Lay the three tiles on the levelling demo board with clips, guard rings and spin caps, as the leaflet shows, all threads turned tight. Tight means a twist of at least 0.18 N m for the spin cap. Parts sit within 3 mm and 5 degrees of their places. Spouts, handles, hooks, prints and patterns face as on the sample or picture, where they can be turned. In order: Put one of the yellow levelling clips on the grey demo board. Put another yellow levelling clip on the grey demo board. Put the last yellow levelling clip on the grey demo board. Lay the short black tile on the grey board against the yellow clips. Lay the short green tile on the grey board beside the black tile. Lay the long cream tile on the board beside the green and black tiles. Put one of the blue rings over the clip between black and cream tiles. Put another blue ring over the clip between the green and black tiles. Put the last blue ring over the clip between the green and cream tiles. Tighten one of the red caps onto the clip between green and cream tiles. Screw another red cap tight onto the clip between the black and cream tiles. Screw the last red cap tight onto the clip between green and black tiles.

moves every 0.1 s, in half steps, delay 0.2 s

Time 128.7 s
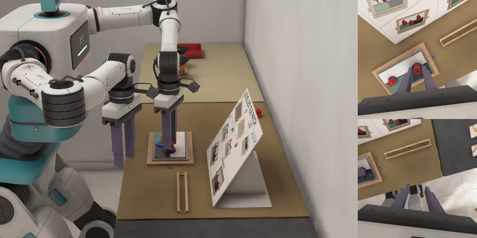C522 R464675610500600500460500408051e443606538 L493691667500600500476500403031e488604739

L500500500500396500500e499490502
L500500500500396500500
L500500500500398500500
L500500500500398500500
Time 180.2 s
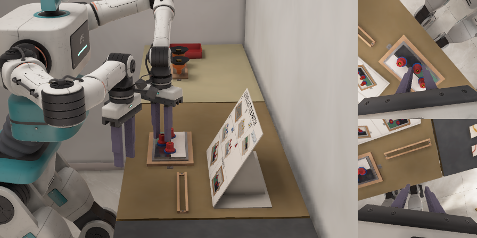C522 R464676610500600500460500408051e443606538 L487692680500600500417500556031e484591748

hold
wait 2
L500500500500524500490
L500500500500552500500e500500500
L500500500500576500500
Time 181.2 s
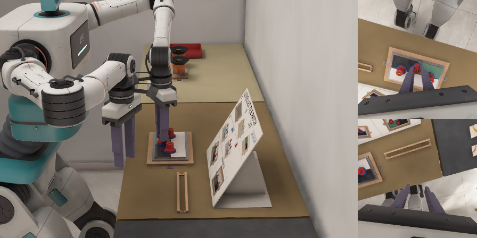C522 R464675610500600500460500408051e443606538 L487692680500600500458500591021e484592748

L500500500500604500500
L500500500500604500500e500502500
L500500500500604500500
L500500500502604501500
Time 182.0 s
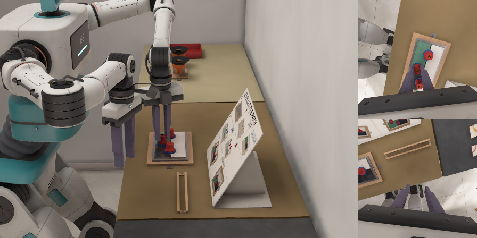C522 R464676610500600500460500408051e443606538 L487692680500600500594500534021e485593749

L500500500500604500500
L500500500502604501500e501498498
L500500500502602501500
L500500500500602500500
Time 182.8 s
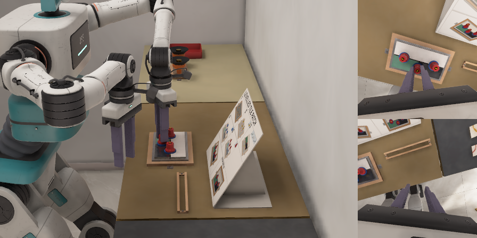C522 R464675610500600500460500408051e443606538 L487692680500600500535500406021e484594749

L500500500500604500500e500498500
L500500500500602500500
L500500500500602500500
L500500500500604500500
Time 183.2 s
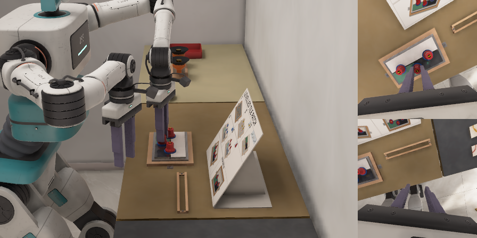C522 R464675610500600500460500408051e443606538 L487692680500600500458500409021e484595750

L500500500500600500500e501500498
L500500500500584500500
L500500500501564498510
L500500500500534500500
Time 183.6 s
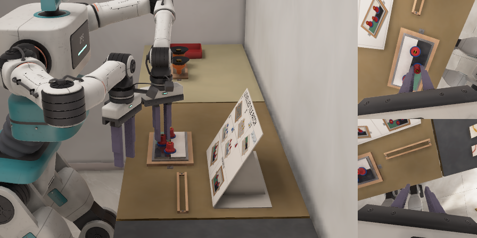C522 R464675610500600500460500408051e443606538 L487692680500600500408500462021e485596750

L500500500500510500500
hold
hold
L500500500500500500500
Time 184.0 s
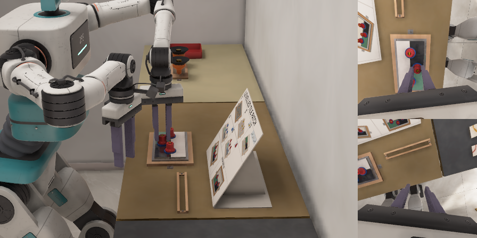C522 R464676610500600500460500408051e443606538 L487692680500600500401500483031e485596750

L500500500500496500500
L500500500500476500500
L500500500500452500500e500494496
L500500500500426500500
L500500500500406500500
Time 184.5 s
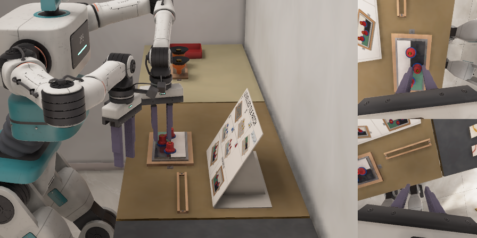C522 R464676610500600500460500408051e443606538 L487692680500600500402500480031e485596750

L500500500500398500500
L500500500500398500500e500496500
L500500500500398500500
L500500500500398500500
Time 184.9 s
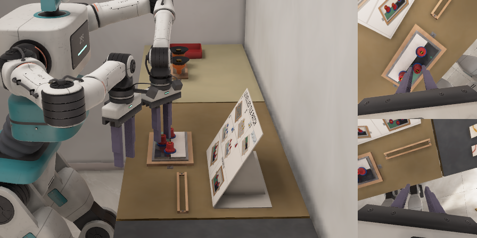C522 R464675610500600500460500408051e443606538 L487692680500600500438500422031e485595750

L500500500500396500500e500498500
L500500500500396500500
L500500500500398500500
L500500500500398500500e500492496
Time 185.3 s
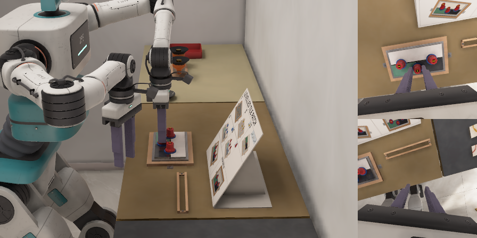C522 R464675610500600500460500408051e443606538 L487692680500600500511500401031e485595749

L500500500500396500500
L500500500500396500500
L500500500498398499500
L500500500500398500500
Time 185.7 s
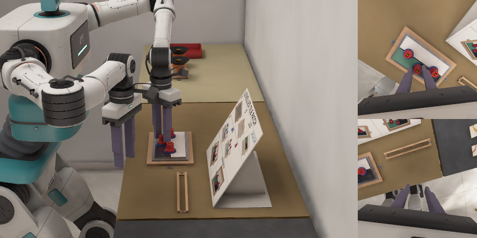C522 R464676610500600500460500408051e443606538 L487692680500600500571500429031e485594749

L500500500500396500500e500494496
L500500500500396500500
L500500500500398500500
L500500500500398500500
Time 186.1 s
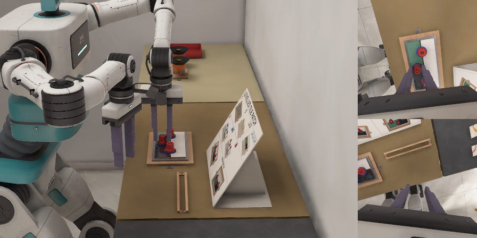C522 R464675610500600500460500408051e443606538 L487692680499600500600501500031e485594749

L500500500501396498500e500494494
L500500500501396498500
L500500500500398500500
L500500500500398500500
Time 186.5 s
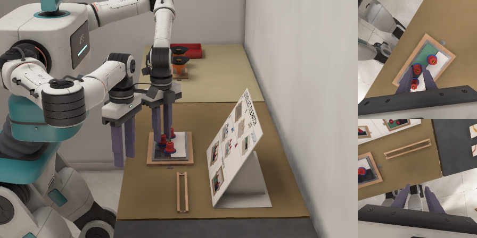C522 R464675610500600500460500408051e443606538 L487692680500600500564500577031e485593748

L500500500500396500500e500492496
L498500499500398500500
L500500500500398500500
L500500500500400500500
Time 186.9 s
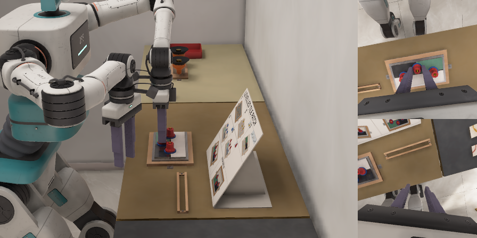C522 R464675610500600500460500408051e443606538 L487692680500600500491500600031e484592748

L500500500500416500500
L500500500500438500500e500492496
L500500500500466500500
hold
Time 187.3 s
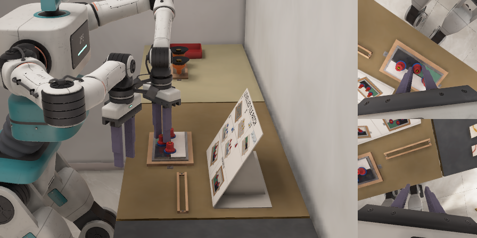C522 R464676610500600500460500408051e443606538 L487692680500600500428500569031e484592748

hold
L500500500500500500484
hold
hold
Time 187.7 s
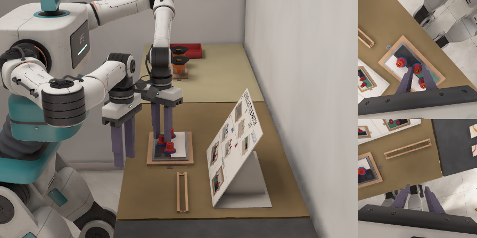C522 R464676610500600500460500408051e443606538 L487692680500600500418500558031e484591748

hold
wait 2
L500500500503516499490
L500500500504532500500
L500500500504546501500
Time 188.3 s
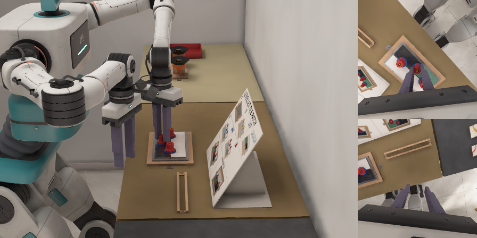C522 R464676610500600500460500408051e443606538 L487692680500600500418500558022e484591748

L500500500501558503500
L500500500501578503500
L500500500501596503500
L500500500501604503500e501500498
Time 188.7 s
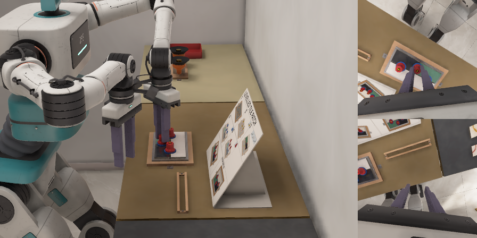C522 R464676610500600500460500408051e443606538 L487692680500600502442498581021e485592746

L500500500499606502500
L500500500499606502500
L500500500501606503500
L500500500501606503500e501500498
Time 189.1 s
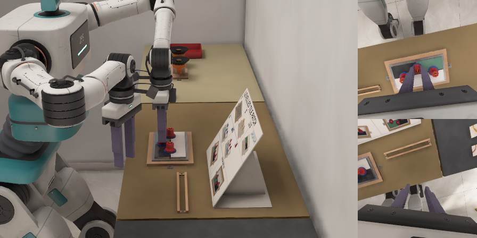C522 R464676610500600500460500408051e443606538 L487692680500600502514498599021e485592747

L500500500501606503500
L500500500501606503500
L500500500501606503500
L500500500499606504500e499500502
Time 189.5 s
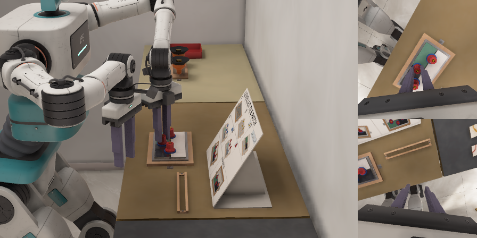C522 R464676610500600500460500408051e443606538 L487692680500600502581499559021e485593747

L500500500499606504500
L500500500501606503500
L500500500502608501500
L500500500501608503500
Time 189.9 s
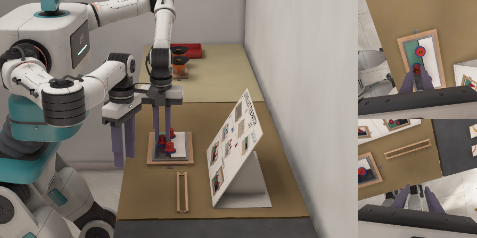C522 R464675610500600500460500408051e443606538 L487692680500600502599501483021e485594748

L500500500501606503500e500498494
L500500500501606503500
L500500500503606503500
L500500500503606503500
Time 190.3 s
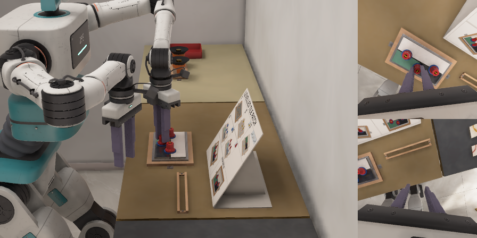C522 R464676610500600500460500408051e443606538 L487692680500600501556501417021e485595748

L500500500501608503500e501502496
L500500500501608503500
L500500500502604501500
L500500500502588501500
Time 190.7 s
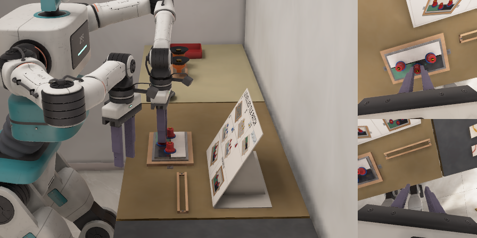C522 R464675610500600500460500408051e443606538 L487692680500600501489501401021e485596749

L498500499502568501490e501496492
L498500499502538501490
L498500499502514501500
hold
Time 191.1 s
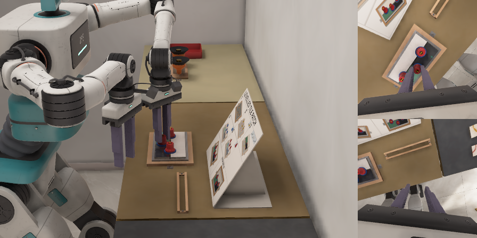C522 R464676610500600500460500408051e443606538 L487692680500600502428501430023e485596748

hold
hold
L500500500500524500500
L500500500500544500500
L500500500500532500500
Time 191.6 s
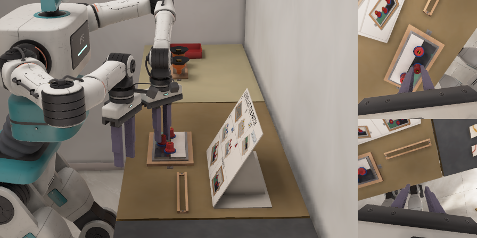C522 R464675610500600500460500408051e443606538 L487692680500600502421501438023e485596748

hold
hold
hold
hold
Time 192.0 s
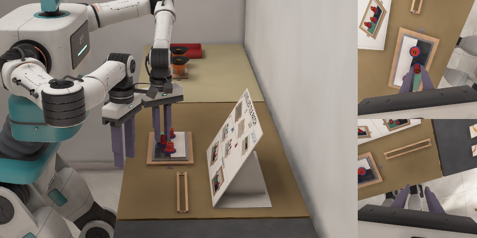C522 R464675610500600500460500408051e443606538 L487692680500600502410501457022e485596748

L500500500498500499510
L500500500496496500500
L500500500496476500500
L500500500498452499500
L500500500500426500500e500496500
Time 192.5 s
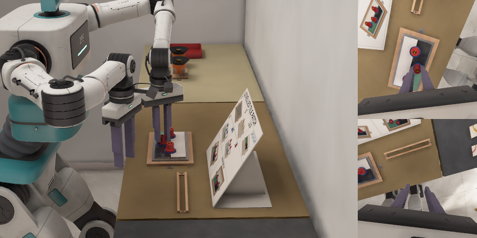C522 R464676610500600500460500408051e443606538 L487692680500600500411500454021e485596749

L498500499500408500500
L500500500500400500500
L500500500500398500500e500498500
L500500500498398499500
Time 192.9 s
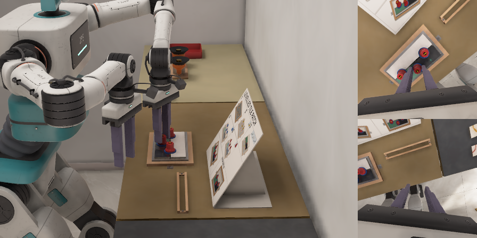C522 R464675610500600500460500408051e443606538 L487692680500600500452501412031e485596749

L500500500498402499500
L500500500500418500500e500496500
L500500500500440500500
L500500500500468500500
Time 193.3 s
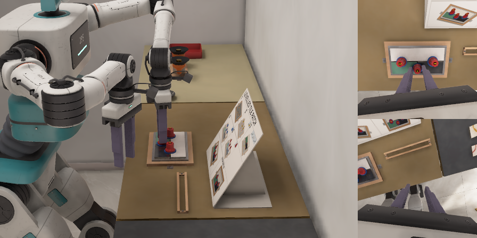C522 R464676610500600500460500408051e443606538 L487692680500600500524500403031e485596750

L500500500500488500500
hold
L500500500500500500483
hold
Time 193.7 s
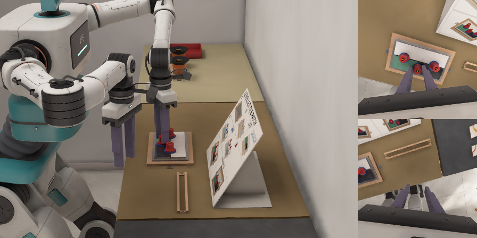C522 R464675610500600500460500408051e443606538 L487692680500600500544500410031e485596749

hold
hold
hold
hold
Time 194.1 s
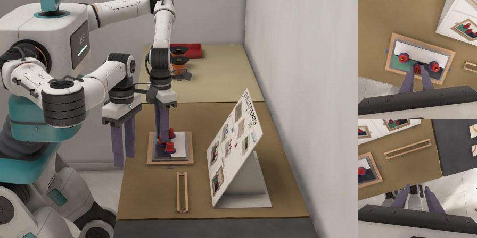C522 R464676610500600500460500408051e443606538 L487692680500600500544500410021e485596749

hold
L500500500500502500490
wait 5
L500500500502516501500
L498500499504532501500
L498500499504538501500
L498500499504538501500
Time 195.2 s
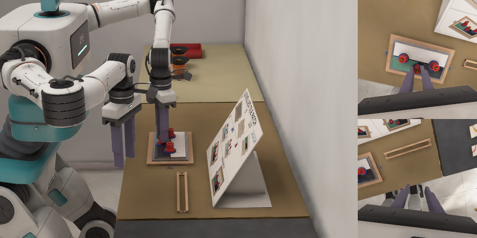C522 R464675610500600500460500408051e443606538 L487692680500600500537500407021e485596749

L500500500502540501500
L502500501502538501500
L500500500502524501500
L500500500502510501500
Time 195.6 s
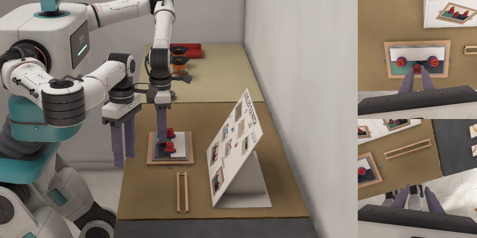C522 R464675610500600500460500408051e443606538 L487692680500600502511502401023e485596748

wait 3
L500500500502502501510
L500500500502502501509
hold
hold
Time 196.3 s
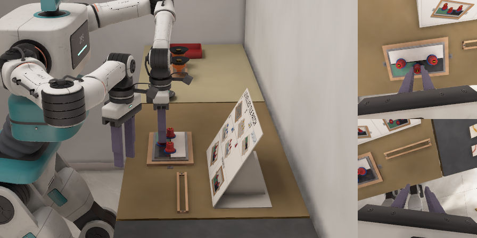C522 R464675610500600500460500408051e443606538 L487692680500600502504502400023e485596748

hold
hold
L500494500
L500484500
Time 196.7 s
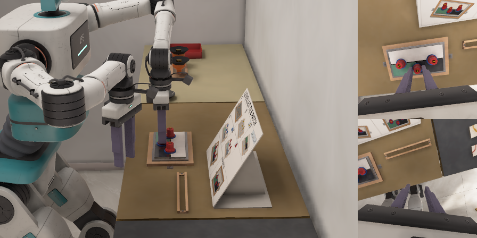C522 R464676610500600500460500408051e443606538 L487692680500600502503502400032e485596748

L497470507500500500539e492476510
L491456522
L482448545
L473446569
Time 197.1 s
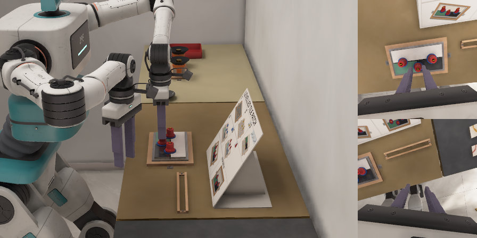C522 R464676610500600500460500408051e443606538 L486688681500600503503503400032e484593749

L467444584
L465444589
L468446586
L470450581e422492579
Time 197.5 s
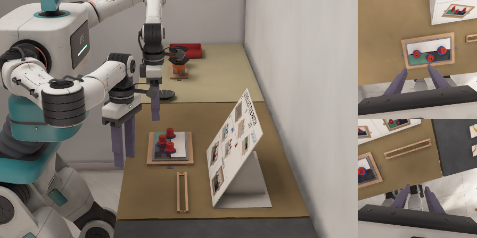C522 R464676610500600500460500408051e443606538 L481677694501600502503502400071e475588765

L474462565
L482480547
L489494528
L496504511
